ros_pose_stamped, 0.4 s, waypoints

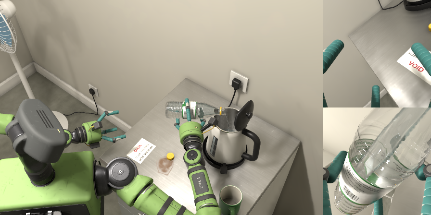R 389 -453 226, 100 -4 -2, -5 -91 -41, 87. L 431 -187 113, 33 -92 -21, -94 -34 0, 102. Camera -537 -324 1340, 65 -2 -76, -8 -100 -4
right_pose: {position: {x: 0.3891, y: -0.4527, z: 0.2255}, orientation: {x: -0.696, y: 0.163, z: -0.687, w: 0.131}}
right_gripper: {position: 0.0875}
left_pose: {position: {x: 0.4308, y: -0.1869, z: 0.1130}, orientation: {x: 0.638, y: -0.446, z: 0.513, w: 0.362}}
left_gripper: {position: 0.1020}

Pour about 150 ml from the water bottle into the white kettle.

right_pose: {position: {x: 0.3902, y: -0.4493, z: 0.2328}, orientation: {x: -0.683, y: 0.191, z: -0.685, w: 0.163}}
right_gripper: {position: 0.0778}
left_pose: {position: {x: 0.4304, y: -0.1863, z: 0.1134}, orientation: {x: 0.638, y: -0.445, z: 0.513, w: 0.362}}
